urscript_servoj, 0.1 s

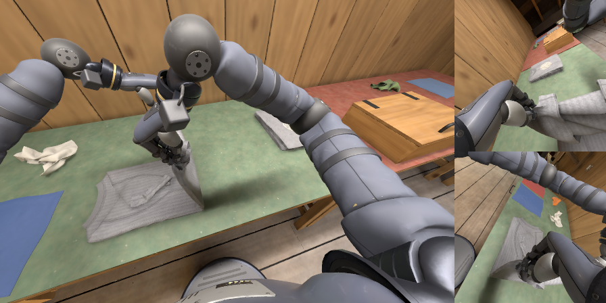R joints 85 13 -56 113 88 -92 16, 366 64 1072, 1 -10 -99, 15 98 -10, 0, tips 14 35 124, 21 48 125, 2 48 125, -13 46 122, -28 49 109. L joints 85 42 -64 92 106 -64 -16, 569 81 1071, 3 -27 -96, -41 87 -26, 1, tips 14 -38 125, 20 -54 127, 3 -53 126, -13 -48 122, -28 -49 109. Torso joints 627. Base. Head -12 48. Camera 127 -16 1337, 65 -14 -74, -21 -98 0
servoj([1.4899, 0.2222, -0.9853, 1.9727, 1.5312, -1.6107, 0.2793]) # right
rq_move(255) # right
set_thumb([0.014, 0.035, 0.124]) # right
set_index([0.021, 0.048, 0.125]) # right
set_middle([0.002, 0.048, 0.125]) # right
set_ring([-0.013, 0.046, 0.122]) # right
set_little([-0.028, 0.049, 0.109]) # right
servoj([1.4850, 0.7293, -1.1213, 1.5974, 1.8449, -1.1141, -0.2812]) # left
rq_move(253) # left
set_thumb([0.014, -0.038, 0.125]) # left
set_index([0.020, -0.054, 0.127]) # left
set_middle([0.003, -0.053, 0.126]) # left
set_ring([-0.013, -0.048, 0.122]) # left
set_little([-0.028, -0.049, 0.109]) # left
set_torso([0.627])
set_base([0.000, 0.000, 0.0000])
set_head([-0.2078, 0.8376])

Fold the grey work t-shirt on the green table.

servoj([1.4911, 0.2426, -0.9805, 1.9870, 1.5333, -1.6204, 0.3005]) # right
set_thumb([0.019, 0.069, 0.108]) # right
set_index([0.019, 0.030, 0.116]) # right
set_middle([0.005, 0.039, 0.120]) # right
servoj([1.4872, 0.6897, -1.1213, 1.5684, 1.8477, -1.1219, -0.2993]) # left
rq_move(255) # left
set_thumb([0.020, -0.076, 0.106]) # left
set_index([0.019, -0.031, 0.116]) # left
set_middle([0.005, -0.041, 0.120]) # left
set_ring([-0.013, -0.046, 0.122]) # left
set_base([0.000, 0.000, 0.0242])
